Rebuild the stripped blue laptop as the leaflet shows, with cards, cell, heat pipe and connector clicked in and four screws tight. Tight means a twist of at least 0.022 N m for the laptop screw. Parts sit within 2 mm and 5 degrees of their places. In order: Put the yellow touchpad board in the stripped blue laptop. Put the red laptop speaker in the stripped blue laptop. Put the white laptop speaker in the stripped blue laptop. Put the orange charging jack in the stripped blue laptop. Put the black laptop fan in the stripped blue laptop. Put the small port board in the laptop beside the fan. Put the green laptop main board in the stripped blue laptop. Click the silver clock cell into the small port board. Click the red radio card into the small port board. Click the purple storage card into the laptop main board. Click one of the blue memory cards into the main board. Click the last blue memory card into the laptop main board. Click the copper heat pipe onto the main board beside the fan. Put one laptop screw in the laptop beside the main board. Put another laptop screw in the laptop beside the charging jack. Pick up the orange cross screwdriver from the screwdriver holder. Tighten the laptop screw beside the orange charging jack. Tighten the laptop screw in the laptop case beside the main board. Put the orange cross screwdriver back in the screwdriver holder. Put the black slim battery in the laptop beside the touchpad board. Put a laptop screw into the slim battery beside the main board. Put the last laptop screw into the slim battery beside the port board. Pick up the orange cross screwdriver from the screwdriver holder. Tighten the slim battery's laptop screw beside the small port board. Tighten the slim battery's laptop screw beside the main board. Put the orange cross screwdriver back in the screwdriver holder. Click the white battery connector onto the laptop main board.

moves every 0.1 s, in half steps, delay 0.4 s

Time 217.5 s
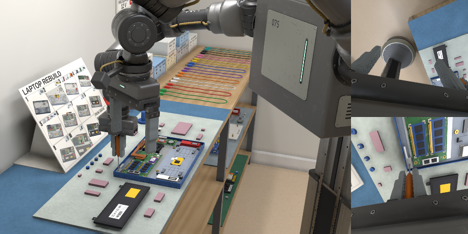C521 R464670598501600501593500463013e484576648 L484599472500600500438500578110e536497448

R500506500498624500500
R500506500498582498500
R500506500498536498500
hold
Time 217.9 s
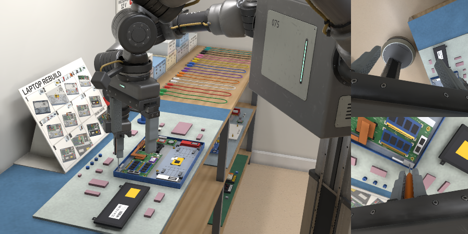C521 R464670597500600501529501404013e485578648 L484599473500600500438500578110e536497448

R502506500500502500500
hold
hold
R502502500500486500500e498492500
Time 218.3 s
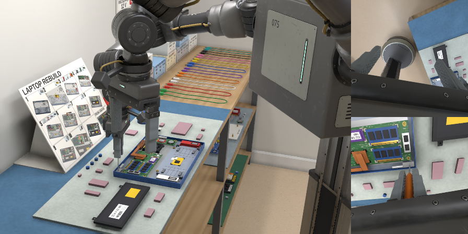C521 R464670597501600500483500402013e485580649 L484599473500600500438500578110e536497448

R502498502500464500500
R500496502500426500500
R500496502500396500500e490474495
R500498500500376500500
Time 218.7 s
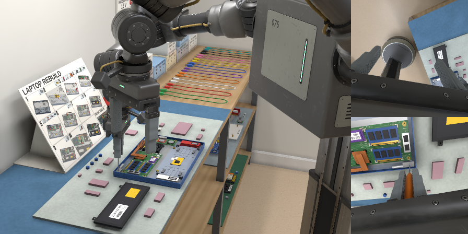C521 R464670597501600500483500401013e486580649 L484599472500600500438500578110e536497448

R500498500500370500500
R500500500500370500500e494486496
R500500502500370500500
R498500500500372500500
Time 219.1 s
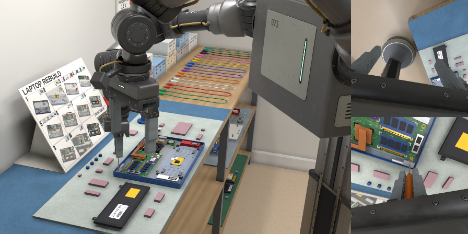C521 R464670598501600500538500407013e485577649 L484599473500600500438500578110e536497448

R500500500500372500500
R500498500500370500500e494484496
R500498500500372500500
R500500500500372500500
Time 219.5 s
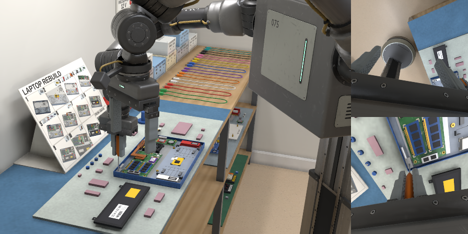C521 R464669598500600500596500472013e483573648 L484599473500600500438500578110e536497448

R500500500500372500500
R498500498500370500500
R498500498500370500500
R498500498498370500500
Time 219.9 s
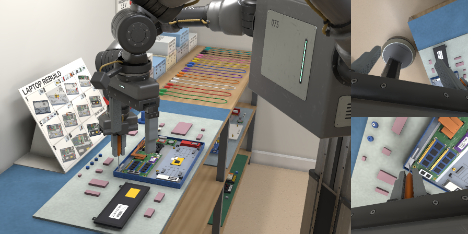C521 R464669598500600501582499557013e482571647 L484599473500600500438500578110e536497448

R500498500498372500500
R502498500500372500500e495484494
R502498500500370500500
R500500498500372500500
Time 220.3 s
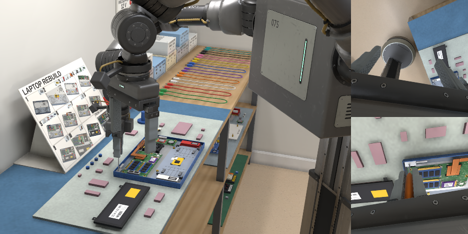C521 R463670597500600501507499600013e482570646 L484599473500600500438500578110e536497448

R500500498500372500500
R502500498500372500500e495482494
R502500500498382500500
R500504500498436500500
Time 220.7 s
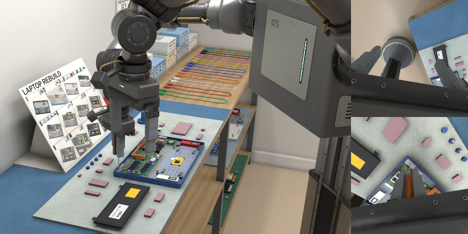C521 R463669597500600500427500568013e481567645 L484599473500600500438500578110e536497448

R500508500500502500500
R500508500500566500500
R500508500500606500500
R500508500500626500500e504516504
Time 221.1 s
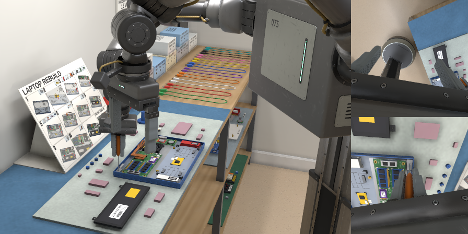C521 R464670597500600499400500492013e480564644 L484599472500600500438500578110e536497448

R500508502500630500500e504514504
R500508502500630500500e505516506
R500508502500632500500e505516506
R500506502500634500500
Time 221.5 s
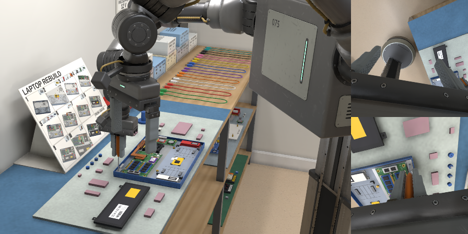C521 R464670597499600500408500538013e480566645 L485599472500600500438500578110e536497448

R500506504500632500500
R502506504500632500500
R502506504500630498500
R502506502500632498500e502510500
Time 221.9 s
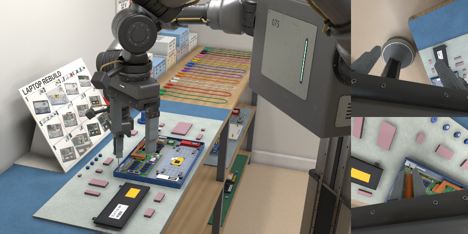C521 R463670597499600500472500596013e481568646 L484599472500600500438500578110e536497448

R504506502500632498500
R504506502502632500500e502510500
R504506502500630498500
R504506502500630498500e502514498
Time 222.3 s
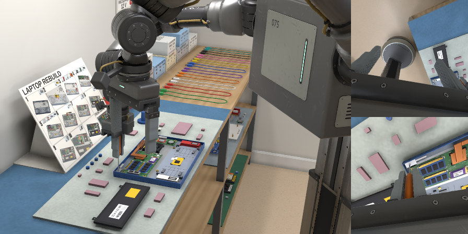C521 R463670597500600500557500582013e482571647 L484599472500600500438500578110e536497448

R504506500500632498500
R504506500500632498500
R504506500500632498500e504512502
R504506500500630498500
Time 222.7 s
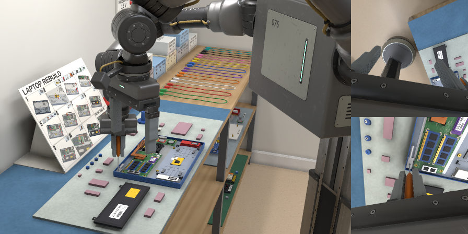C521 R463670598500600500600500507013e483573648 L484599472500600500438500578110e536497448

R504506500500632498500
R502506500500632498500
R502506500498624500500
R502506500498582500500
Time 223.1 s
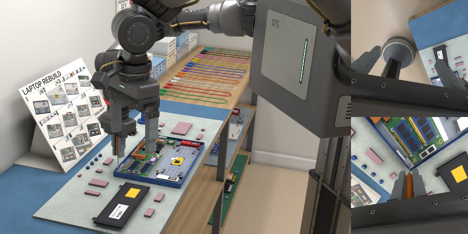C521 R464670597500600500568500427013e484575648 L484599473500600500438500578110e536497448

hold
R502506500500508498500
hold
hold
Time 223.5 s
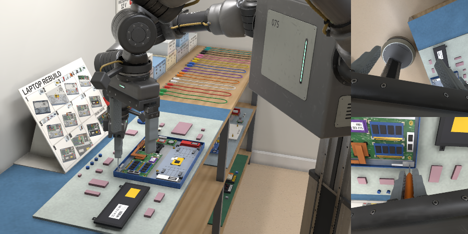C521 R464670597500600500490500401013e485578649 L484599472500600500438500578110e536497448

R502502500500486498500e496492498
R502498500500464498500
R502496502500428498500
R500496502500398500500
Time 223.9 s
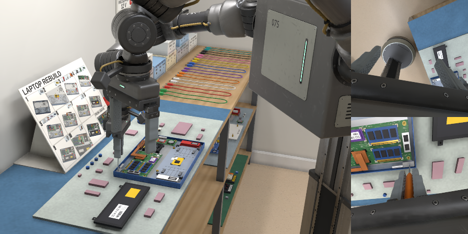C521 R464670597500600500483500401013e485579649 L484599472500600500438500578110e536497448

R500498502500380500500
R500500500500376500500e494486496
R500500500500374500500
R500500500500376500500
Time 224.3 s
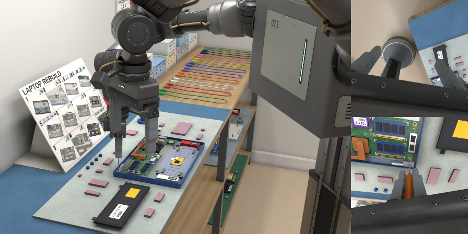C521 R464670597501600500517500401013e484577648 L484599473500600500438500578110e536497448

R500500500500374500500
R498498500500374500500e494486496
R500498500500374500500
R500498500500376500500
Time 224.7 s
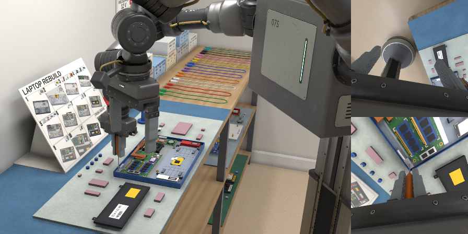C521 R464670598501600501586500449013e484575648 L484599473500600500438500578110e536497448

R500500500500374500500e496486498
R498500500500376500500
R498500498500376500500
R500500498498376500500
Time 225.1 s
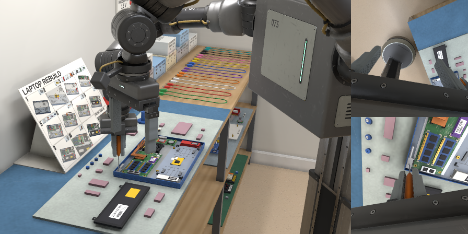C521 R464669598500600501595499532013e483573647 L484599473500600500438500578110e536497448

R500500500498374500500e495484494
R500498500500376500500
R500498498500374500500
R500500498500374500500
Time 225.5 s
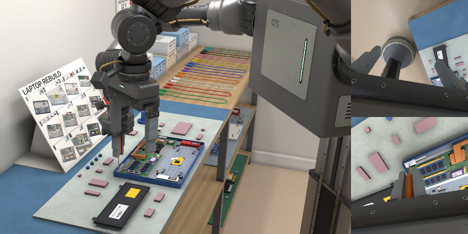C521 R463670597500600501537499593013e482570646 L484599473500600500438500578110e536497448

R500500500500374500500
R502500500500376500500e495482494
R502500498498376500500
R502498498498374500500
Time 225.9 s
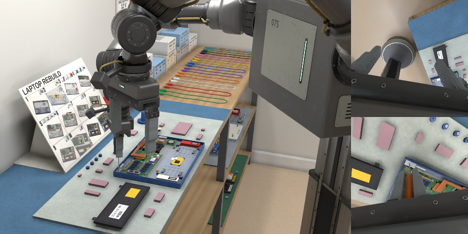C521 R463669597500600500453500588013e481567646 L484599473500600500438500578110e536497448

R502498500500374500500
R502500500500374500500
R502500500500376500500e491480485
R502500500500384500500
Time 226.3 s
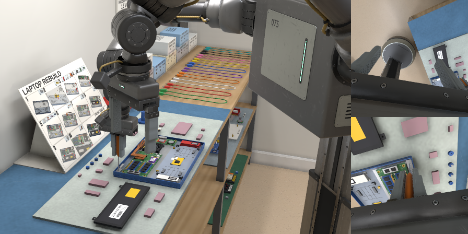C521 R464670597500600499402500521013e480564644 L484599473500600500438500578110e536497448

R500504500500438500500
R500508498500502500500
R500508500500566500500
R500508500500606500500
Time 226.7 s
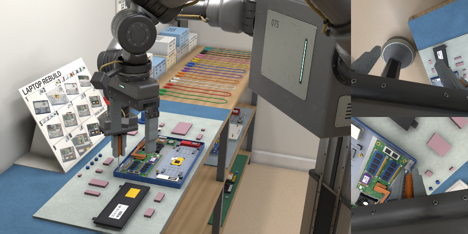C521 R464670597500600499420500439013e479562643 L484599473500600500438500578110e536497448

R500508502500626498500
R500508502500630498500
R500508502500632500500e505520506
R500508502500632500500e505518506
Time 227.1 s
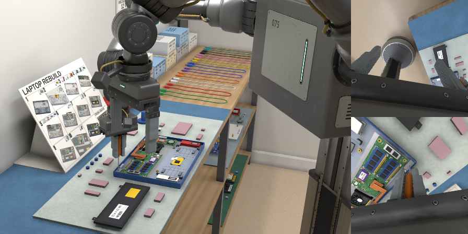C521 R464670597500600500415500448013e479561642 L485599472500600500438500578110e536497448

R500508504500632500500e505518506
R500508504500630500500e505518506
R502508504500632500500e505516506
R502508504500634498500
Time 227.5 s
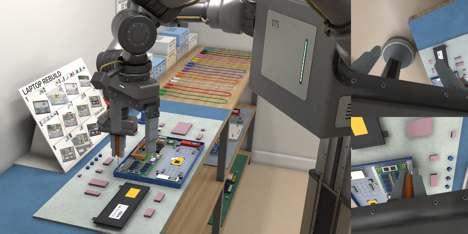C521 R463670597500600500405500533013e480565644 L484599472500600500438500578110e536497448

R502508504500632498500
R502506502500632498500
R504506502502632498500
R504506502500632498500e502512500
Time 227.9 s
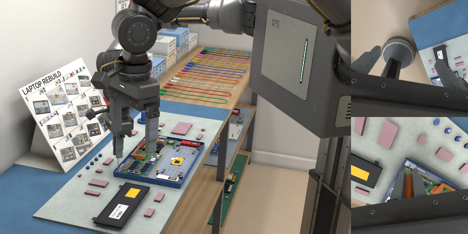C521 R463670597499600500466500594013e481567646 L484599472500600500438500578110e536497448

R504506502500632498500
R504506502500632498500
R504506500500630498500
R504506500500622498500
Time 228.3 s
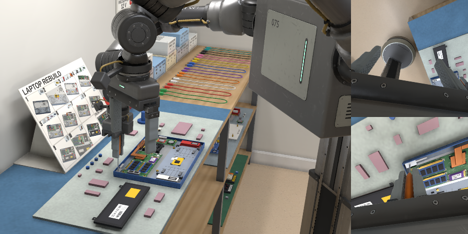C521 R463670597499600501552500586013e482571647 L484599473500600500438500578110e536497448

R504506500500584500500
hold
hold
R502506500500502498500
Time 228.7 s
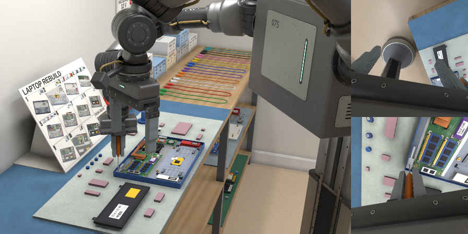C521 R463670598500600501599500514013e483573647 L484599473500600500438500578110e536497448

hold
R502508500500518498500
R502512500500546498500
R504514500500568500500e502508500
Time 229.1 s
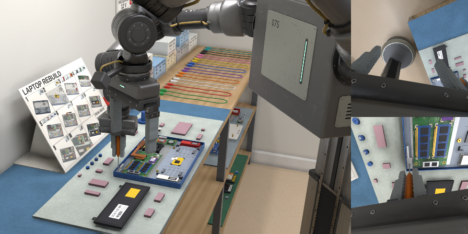C521 R464670598500600501599500489013e483575648 L484599472500600500438500578110e536497448

R504514500498578500500
R502514500498580498500
R502514500498582498500
R502514500500580498500
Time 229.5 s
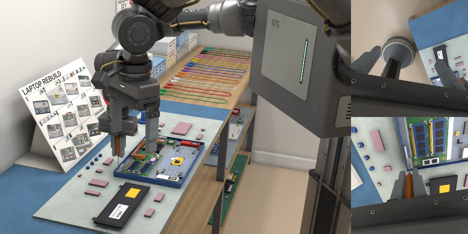C521 R464670598500600501595500470013e483575647 L485599472500600500438500578110e536497448

R502514500500580498500
R498500500500488500500
hold
hold
